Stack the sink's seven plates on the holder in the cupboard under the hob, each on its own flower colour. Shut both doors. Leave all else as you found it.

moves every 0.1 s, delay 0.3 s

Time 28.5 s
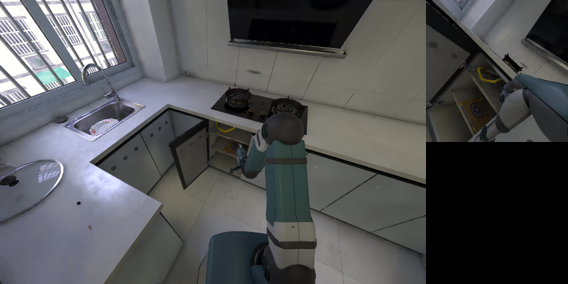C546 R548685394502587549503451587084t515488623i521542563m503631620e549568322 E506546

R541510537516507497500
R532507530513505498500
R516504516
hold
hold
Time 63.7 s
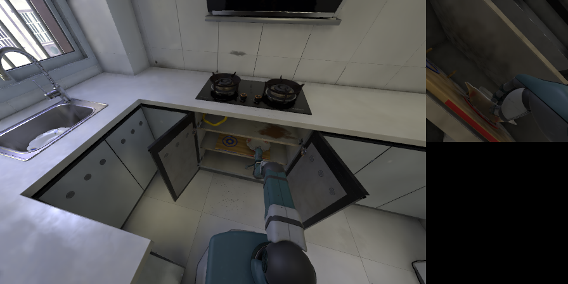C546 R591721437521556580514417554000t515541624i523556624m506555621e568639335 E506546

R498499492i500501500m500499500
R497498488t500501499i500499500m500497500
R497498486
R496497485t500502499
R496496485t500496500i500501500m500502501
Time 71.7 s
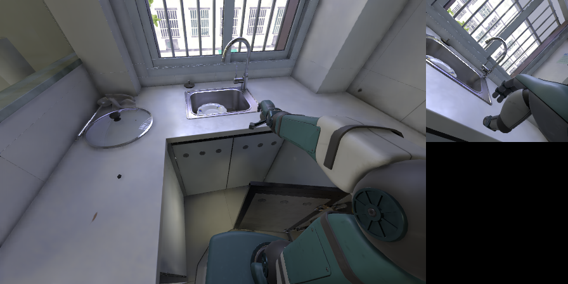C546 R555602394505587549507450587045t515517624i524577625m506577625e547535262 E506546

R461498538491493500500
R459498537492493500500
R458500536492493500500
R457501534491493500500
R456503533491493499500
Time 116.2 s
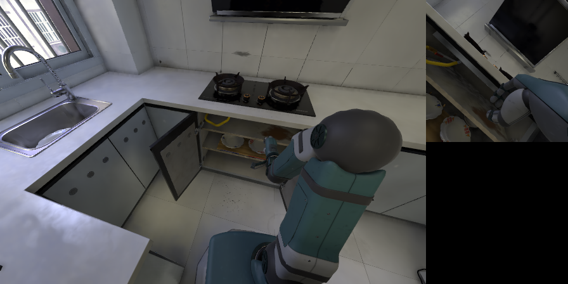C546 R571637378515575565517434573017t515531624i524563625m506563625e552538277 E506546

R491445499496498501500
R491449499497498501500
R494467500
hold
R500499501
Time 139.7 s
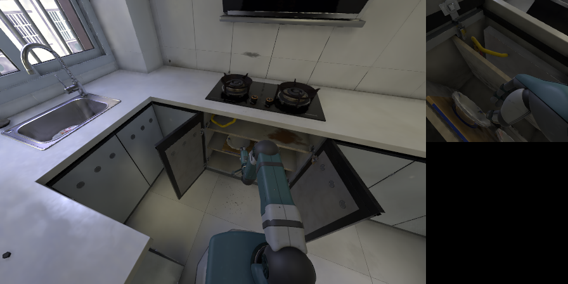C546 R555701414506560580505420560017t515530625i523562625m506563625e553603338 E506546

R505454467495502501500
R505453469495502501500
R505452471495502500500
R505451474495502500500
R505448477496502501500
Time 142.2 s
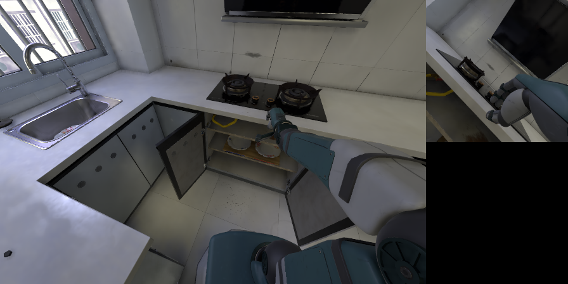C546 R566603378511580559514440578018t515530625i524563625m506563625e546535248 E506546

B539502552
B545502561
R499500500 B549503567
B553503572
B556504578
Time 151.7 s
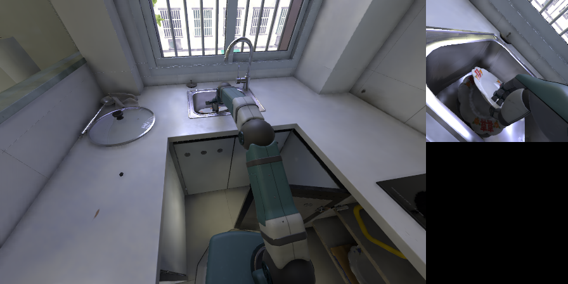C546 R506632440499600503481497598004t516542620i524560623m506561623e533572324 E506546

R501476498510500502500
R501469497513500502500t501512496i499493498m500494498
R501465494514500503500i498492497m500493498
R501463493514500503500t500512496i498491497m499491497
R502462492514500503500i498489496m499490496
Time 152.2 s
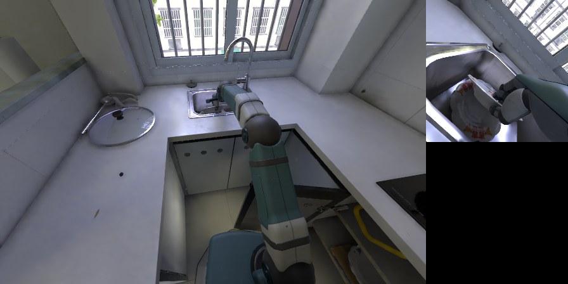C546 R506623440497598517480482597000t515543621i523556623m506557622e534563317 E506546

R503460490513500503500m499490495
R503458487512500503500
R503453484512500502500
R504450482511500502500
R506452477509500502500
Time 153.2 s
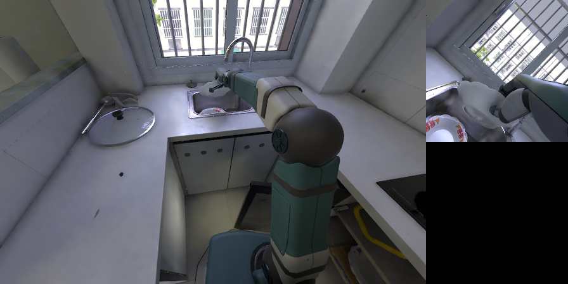C546 R510579425489583555484444581000t515543622i522556624m506557624e541541285 E506546

R522496450498503500500
R522497449497503500500
R521498449496502499500
R520498448496502499500
R515498460497502499500
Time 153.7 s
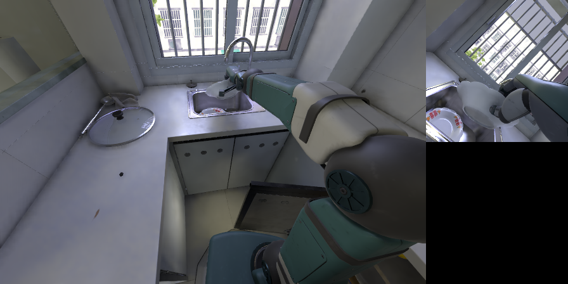C546 R521573400491582556488443581000t515543622i522556624m506557624e546535259 E506546

R508499480t500512495m500490494
hold
hold
hold
hold
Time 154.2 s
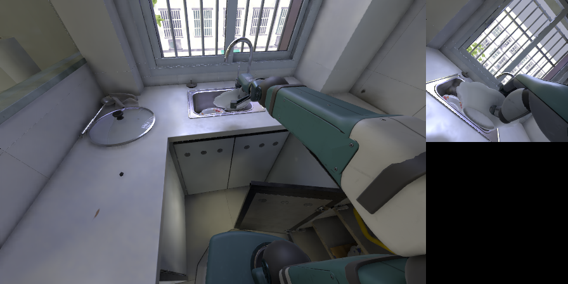C546 R528573382494585553490447584000t515543622i522556624m506557624e548536243 E506546

hold
R500499499501500500500t500511496i499489495 B497500496
B492500488
B485500478
R501498499 B478501469
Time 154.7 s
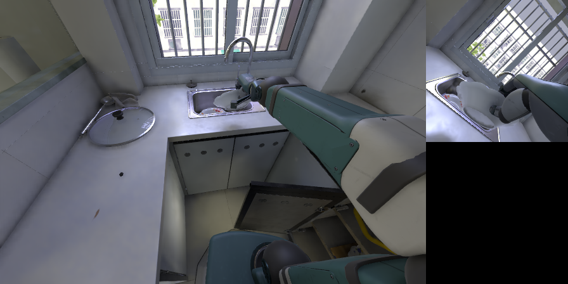C546 R528573382494585552490447584000t515543622i522556624m507557624e548536242 E506546

B472501460
B467501454
B462502447
R501499500 B458502438
B453503432
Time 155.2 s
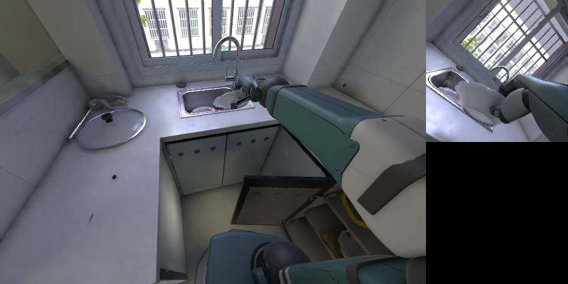C546 R528573382494585553490447584000t514542622i523555624m507557624e548536241 E506546

B450503428
R500498498501500501500 B447504423
R501499499 B444504420
B442505417
B441505416
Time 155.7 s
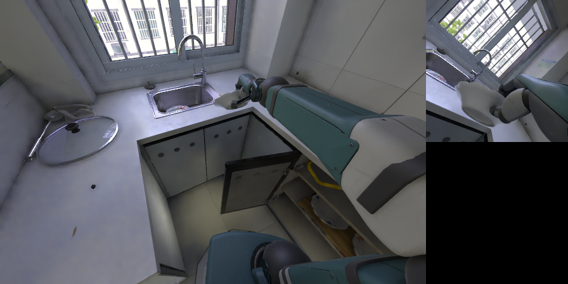C546 R528573382494585553490447584000t514542622i523555624m507557624e548536240 E506546

R500499500500500500500t501511496i498491496m498489493 B441505415
B442505418
B443505418
B444504421
B447504425
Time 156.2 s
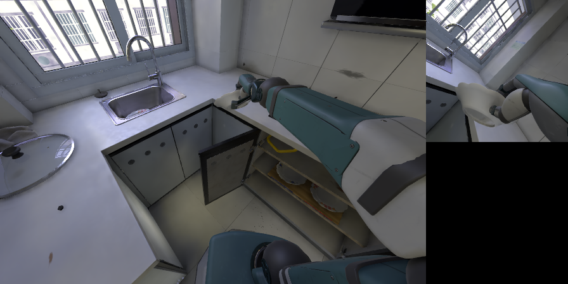C546 R528573382494585553490447584000t514542622i523555624m506557624e548536240 E506546

B450504428
B454504433
R500499500 B457503440
B462503448
B467502455
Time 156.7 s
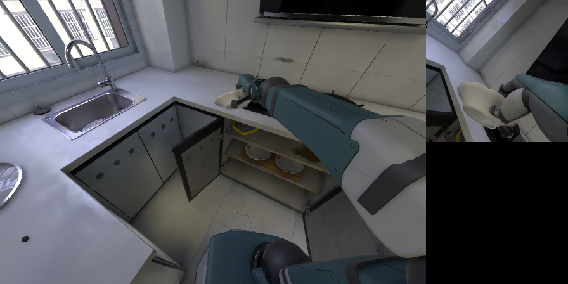C546 R528573382494585553490447584000t514542622i523555624m505556623e548536240 E506546

R500499500 B474502463
B479501471
B485501480
R499500500 B491501488
hold
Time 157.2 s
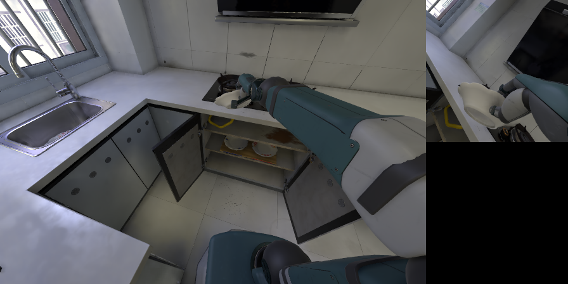C546 R528572382494585553490447584000t514542622i523555624m505556623e548536242 E506546

hold
hold
hold
hold
hold
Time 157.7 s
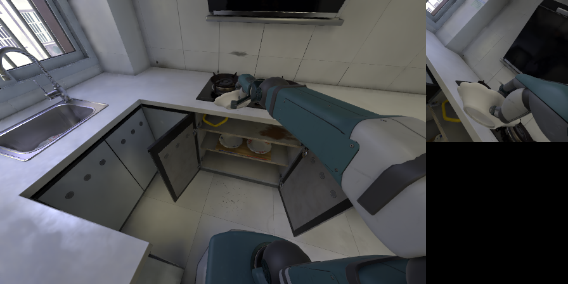C546 R528573382494585553490447584000t514542622i523555624m505556623e548536243 E506546

Ri498490495
hold
hold
R501522497 B500500500
R502544494
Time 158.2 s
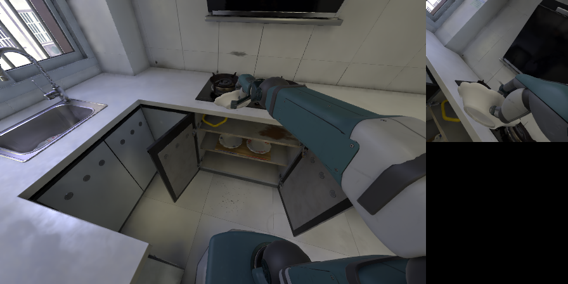C546 R528573382494585553490447584000t514542622i523555624m505556623e548536243 E506546

R502555493
R503555493
R504555494501501500500
R505555494
R507554495502501500500
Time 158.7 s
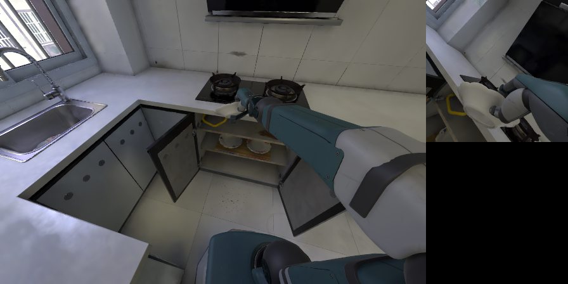C546 R529590380494585553490447584000t514542622i523555624m505556623e548535245 E506546

R510554497503502500500
R514554499505503500500
R517553500506504501500
R520552500507505501500
R523550501507505500500
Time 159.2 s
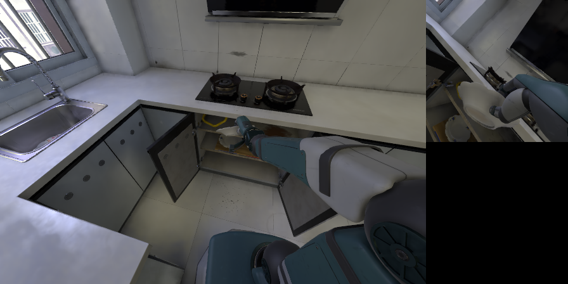C546 R532620377495583556493444582000t514542622i523555624m505556623e546535260 E506546

R525549502508506500500
R527549503509506500500
R528549503510507499500
R529548503510507499500
R529547505511507499500
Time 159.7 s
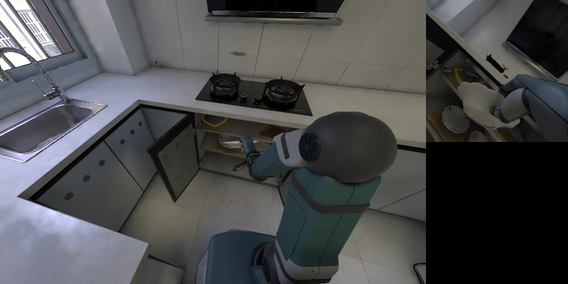C546 R543647378500575566501434575000t514542622i523555624m505556623e547545295 E506546

R529547508511507499500
R530546511512507499500
R530544514512506498500
R530542519513506497500
R531539524513506497500
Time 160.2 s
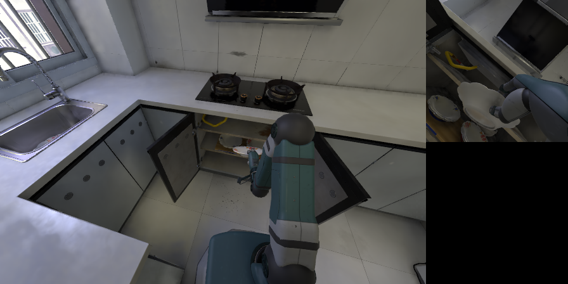C546 R558672382509563577508422562000t514542622i523555624m505556623e556576326 E506546

R531536529513505498500
R530532533512505498500i498489495
R527526535510504497500
R524521536508503498500
R520516537506502499500
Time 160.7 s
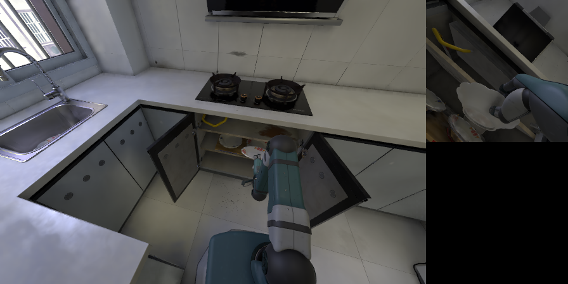C546 R574692395520544588510410543000t514542622i523555624m505556623e566609337 E506546

R516512538504501499500
R513508539503501499500
R511506540
R511505540
R510505538
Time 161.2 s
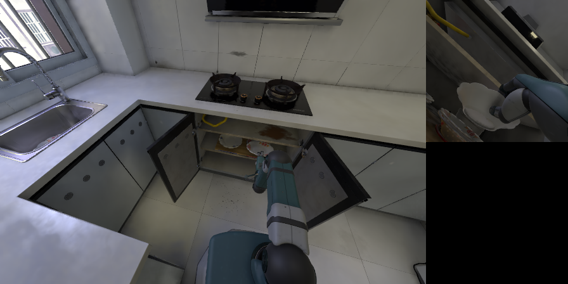C546 R585703414524533591509406532000t514542622i523555624m505556623e569627337 E506546

R507505532499500500500
R505505525497500500500
R503506519494500502500
R503508514490500503500
R501509509489500503500
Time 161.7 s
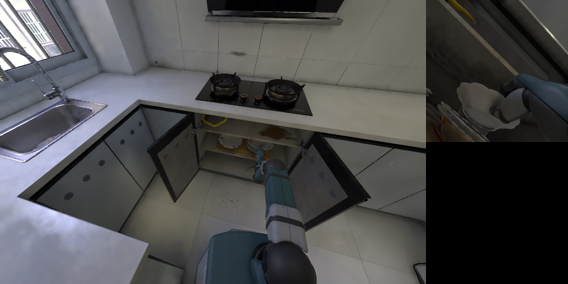C546 R591707432525533591509406532000t514542622i523555624m505556623e569638335 E506546

R500508505490500502500
R500509503490500503500
R500508501490500503500
R500504501
R500501500498500500500t501513495i498489495m501492495
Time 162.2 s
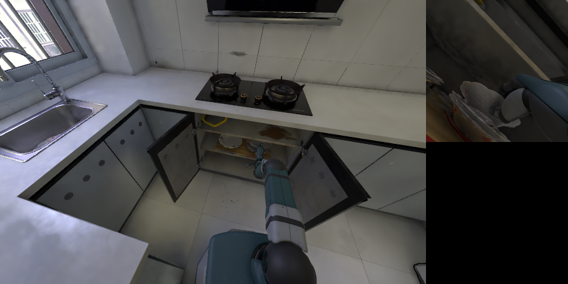C546 R592713437523549584513413548000t514541622i523555624m505555623e569634336 E506546

Rt501515494i498488495m500492495
R500499500
hold
hold
hold
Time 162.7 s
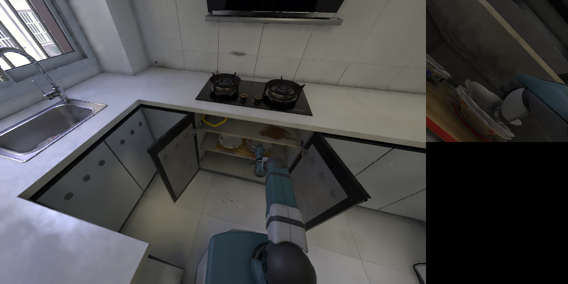C546 R592715437522556580514417554000t514541623i522554623m506554622e569632336 E506546

R499499501
hold
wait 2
R500498499499500500500t500508497i499494497m500496498
R499497499t499500500i500499500m500499500
R499496499t500498500i500502500m500502500
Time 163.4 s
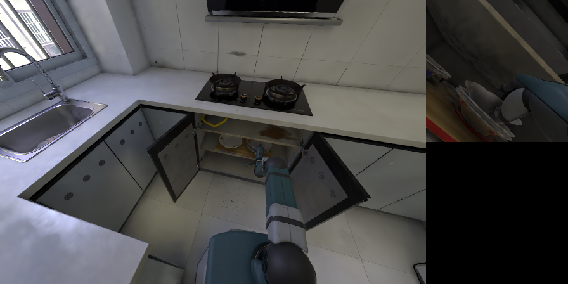C546 R592715437521556580514417554000t514541623i523554624m505554622e569633336 E506546

R498497497t500496500i500504500m500504500
R498497492499500501500
R497498488m500501500
R496498486500500500500m500499500
R496499485t500500499m500499500
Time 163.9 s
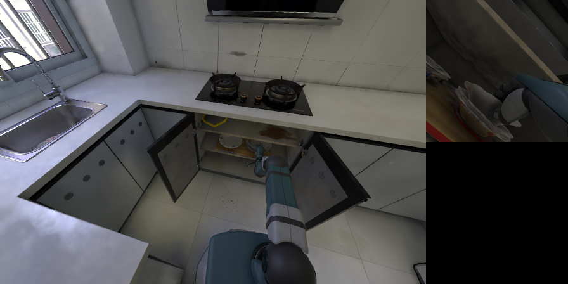C546 R591714436521557580514418555007t513535624i523556624m505557622e569629336 E506546

R496497485
R496495483
R494492477
R492486470499500500500t501498501i500502501m500502501
R490482464t501497501i501504501m501504502
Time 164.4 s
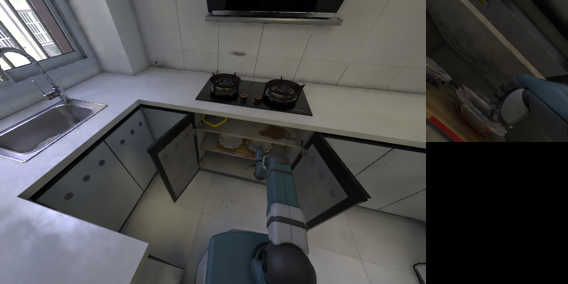C546 R589713428521557579515418555008t514534623i523558624m505557622e569623337 E506546

R489479462498500501500t501496501i501504501m501505502
R489476464498500501500t501497501i501503501m501504502
R489471467498500501500
R489465468497499501500
R488459468496499501500
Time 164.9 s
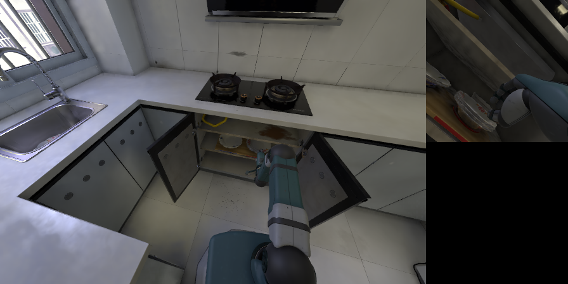C546 R585704411521559578515419557015t515532623i524562625m506561624e568607336 E506546

R488456470495499501500
R489455471495499501500
R489454473495499501500
R489453474495499501500
R490451477495499501500
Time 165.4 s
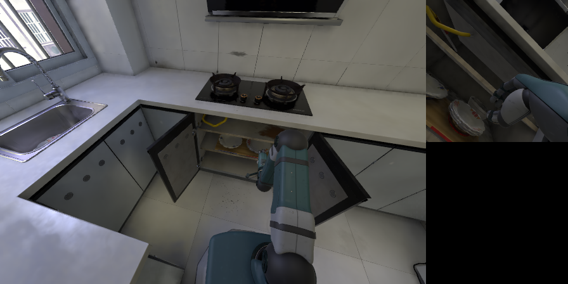C546 R578684395519564574516423562018t515530624i524563625m506563625e565581328 E506546

R491449480495499501500
R491448484495499501500
R491448488496499501500
R492447491496499501500
R492446494496499501500
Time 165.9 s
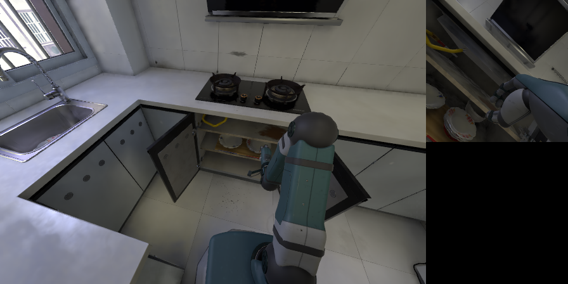C546 R573659382516571569516430569018t515530624i524563625m506563625e559553305 E506546

R493445496496499501500
R493445498496499501500
R493445499496499501500
R493445499496498501500
R493445500497498501500
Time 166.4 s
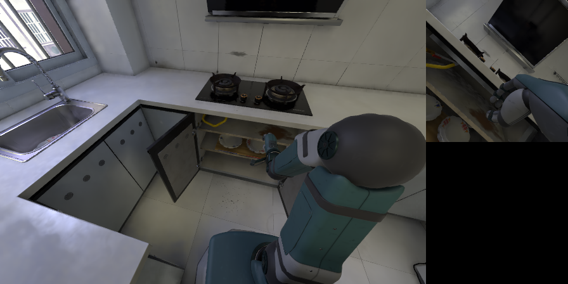C546 R569631378514576564516435574018t515530624i524563625m506563625e550536270 E506546

R494449500497499501500
R496468499498499500500
hold
R500499501
hold
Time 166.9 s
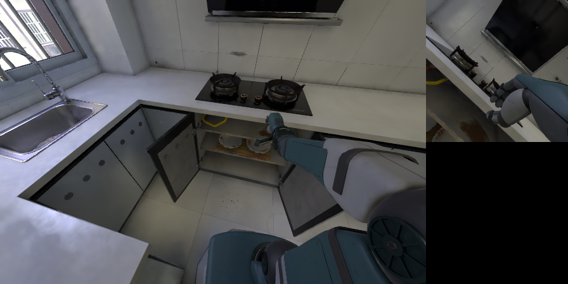C546 R566604378511580559515440578018t515530624i524563625m506563625e546535248 E506546

R500500500
B503500505
B508500512
B515500522
B521501530
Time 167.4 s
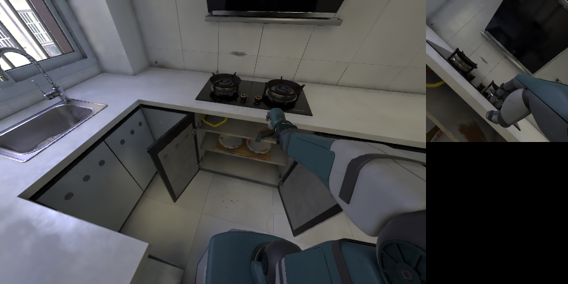C546 R566603378511580559514440579018t515530624i524563625m506563625e545535248 E506546

B527501539
R499500501 B533501546
B538502553
B542502561
B546503566
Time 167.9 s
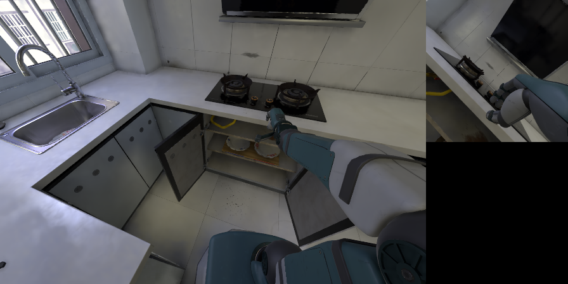C546 R565603378511580559514440579018t515530624i524563625m506563625e546535250 E506546

B550503571
R499501500 B553504577
B555504580
R499500500500500500500 B557504583
B558505583
